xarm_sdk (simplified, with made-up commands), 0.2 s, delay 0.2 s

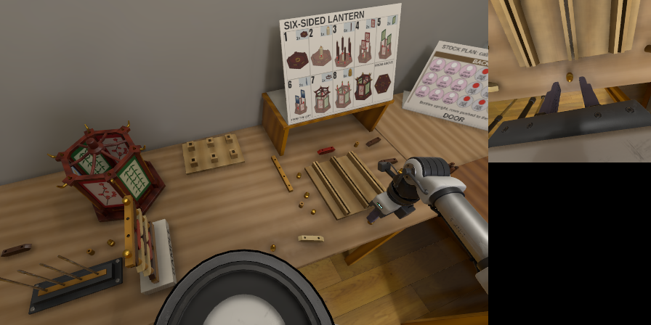R 536 -396 51, 0 0 -100, 39 -92 0, 37. Base. Head 0 52. Camera 245 0 680, 62 0 -79, 0 -100 0
arm.set_servo_cartesian([536.4, -395.6, 51.4, -180.0, -0.2, 23.2])
arm.set_gripper_position(284)
base.move(0.0, 0.0, 0.0)
head.move(0.0, 52.0)

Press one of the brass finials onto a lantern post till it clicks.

arm.set_servo_cartesian([536.6, -395.3, 26.4, -180.1, -0.3, 23.3])
base.move(-0.2, -0.2, 0.0)
head.move(0.0, 51.9)
